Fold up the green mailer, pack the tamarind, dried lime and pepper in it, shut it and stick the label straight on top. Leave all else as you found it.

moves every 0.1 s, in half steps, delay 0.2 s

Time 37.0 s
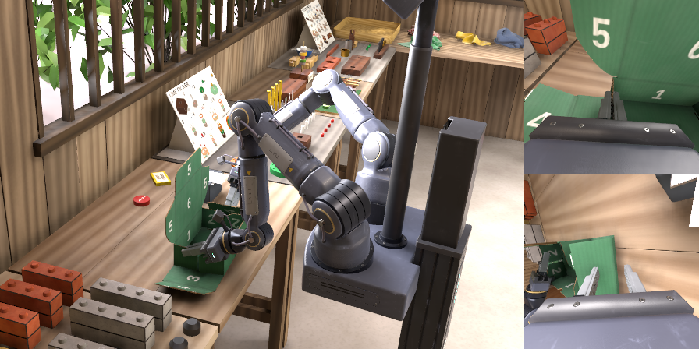C525 R485748713465571439521569569050e566657760 L458743642414543527527494596003e501643647

R486492475487514518500
R486486475493514515500 L501502504501502504500
R485478478499514513500 L501504504498500505500
R486474475502516512500 L502502506496500506500
R485472472506514511500 L503504507496502506500
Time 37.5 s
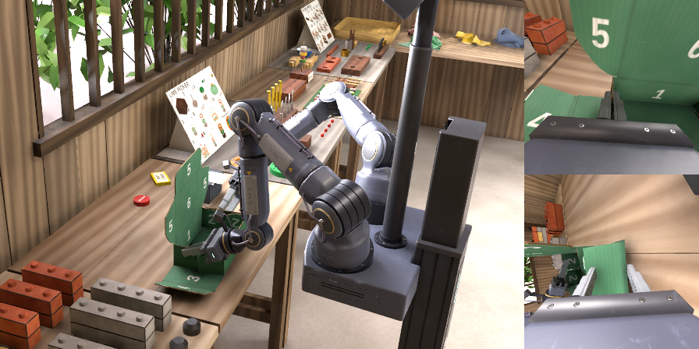C525 R482745708449560439518577561057e572665765 L458743642414543527528496596003e501643648

R483474468508514510500 L503504507498502505500
R483478466512514510500 L502504506498502505500
R483484466518514508500
R481482462524514506500
R480482458528512506500
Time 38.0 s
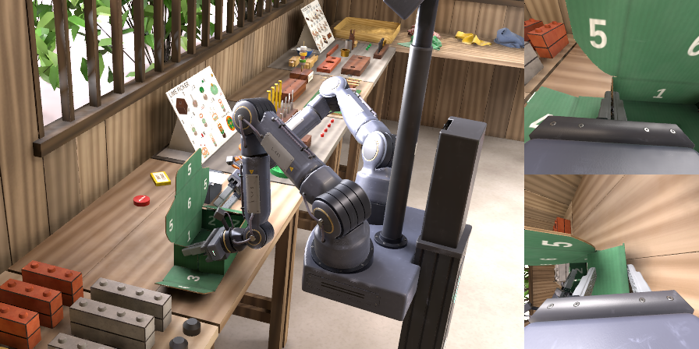C525 R478740701436560452520573566057e569658762 L458743643413543525528500596003e503643650

R481486462530510506500
R487496471533506498500
R491506478541502491500
R495514487551500487500e419408338
R497520493554500486500e427426320
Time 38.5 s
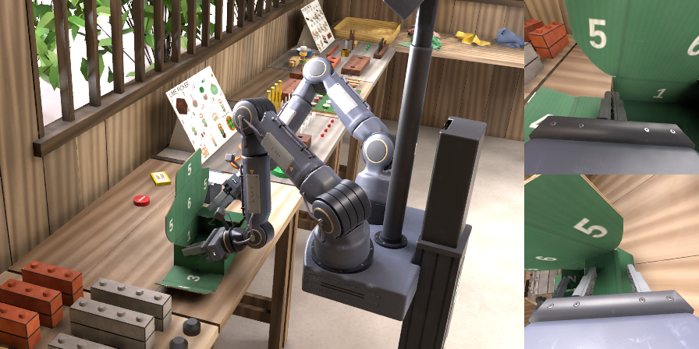C525 R474739692435573479525547585056e550636739 L458743643413543525528500596003e503643650

R499524496554500484500e438448310
R499528498552500485500e449472303
R499528503543502488500e461498337
R500530506531502492500e472516387
R502526512e480520448
